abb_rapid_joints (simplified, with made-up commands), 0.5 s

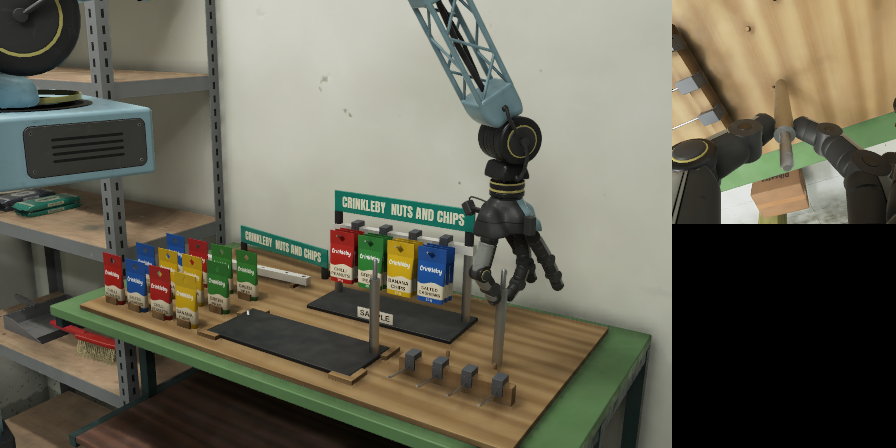R joints 9 65 -6 84 11 31 -14, 795 -175 160, 3 0 -100, 99 -13 3, 12, tips 0 -19 175, 30 103 173, 0 17 178, -30 108 170. Torso joints 870. Camera -186 -925 614, 60 75 -26, 78 -62 0
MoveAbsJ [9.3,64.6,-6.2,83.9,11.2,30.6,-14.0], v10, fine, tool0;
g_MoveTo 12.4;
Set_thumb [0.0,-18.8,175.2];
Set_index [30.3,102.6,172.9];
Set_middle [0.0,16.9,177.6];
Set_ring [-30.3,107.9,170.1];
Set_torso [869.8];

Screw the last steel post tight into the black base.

MoveAbsJ [8.5,58.4,-4.1,90.3,8.0,29.9,-23.4], v150, fine, tool0;
g_MoveTo 0.1;
Set_thumb [0.0,-1.3,168.1];
Set_index [30.3,94.9,176.0];
Set_middle [0.0,-10.9,164.3];
Set_ring [-30.3,108.3,170.1];
Set_torso [869.0];
